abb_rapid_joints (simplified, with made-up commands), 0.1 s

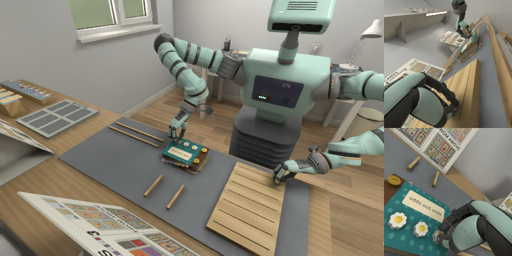R joints 114 88 -105 135 -150 86 -102, 481 -277 883, 0 -1 -100, 92 -38 1, 3, tips 13 32 103, 20 49 105, 5 47 104. L joints -66 143 60 121 140 14 -50, 480 97 858, 24 -34 -91, -51 76 -41, 0, tips 12 -36 100, 20 -40 103, 3 -36 103. Torso joints 151. Base. Camera 957 35 1345, -72 -38 -58, -48 88 2
T_ROB_R: MoveAbsJ [113.5,88.4,-105.3,135.4,-150.0,85.9,-102.2], v10, fine, tool0;
T_ROB_R: g_MoveTo 2.9;
T_ROB_R: Set_thumb [13.2,32.3,103.5];
T_ROB_R: Set_index [19.8,48.6,104.7];
T_ROB_R: Set_middle [5.1,47.0,104.2];
T_ROB_L: MoveAbsJ [-65.8,143.1,60.3,120.6,139.7,14.3,-50.1], v10, fine, tool0;
T_ROB_L: g_MoveTo 0.0;
T_ROB_L: Set_thumb [11.8,-35.8,99.8];
T_ROB_L: Set_index [20.4,-39.9,102.6];
T_ROB_L: Set_middle [2.9,-36.2,103.5];
Set_torso [150.8];
Set_base [0.0,0.0,0.0];

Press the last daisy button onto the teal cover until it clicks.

T_ROB_R: MoveAbsJ [113.0,88.1,-105.4,135.3,-150.5,85.6,-101.7], v30, fine, tool0;
T_ROB_R: g_MoveTo 0.0;
T_ROB_R: Set_thumb [14.2,39.3,101.5];
T_ROB_R: Set_index [18.8,45.6,103.7];
T_ROB_R: Set_middle [5.1,43.0,103.2];
T_ROB_L: MoveAbsJ [-66.7,143.6,60.9,120.0,139.2,14.2,-49.8], v40, fine, tool0;
T_ROB_L: Set_thumb [8.8,-33.2,100.1];
T_ROB_L: Set_index [19.8,-38.4,102.5];
T_ROB_L: Set_middle [0.9,-40.8,106.7];
